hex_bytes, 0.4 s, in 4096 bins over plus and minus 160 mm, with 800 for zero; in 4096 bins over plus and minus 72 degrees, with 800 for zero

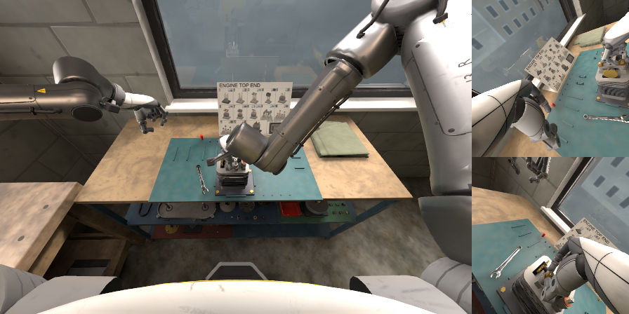R -30 458 361, 0 100 3, -33 -3 94, 5, tips 17 35 122, 19 65 123, 7 47 72, -11 45 64. L -286 371 448, 0 100 0, -58 0 -81, 13, tips 16 -30 123, 18 -72 124, 7 -47 80, -11 -44 71. Base. Head 0 50. Camera 668, 0 77 64, 100 0 0

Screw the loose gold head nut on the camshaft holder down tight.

7F57FA8068077FC7E0FFD80D85F7E580E7B07E38007FC7EB8018017EB8047FC7FF800800800E03800800800800800800800800800800800800800800800800800
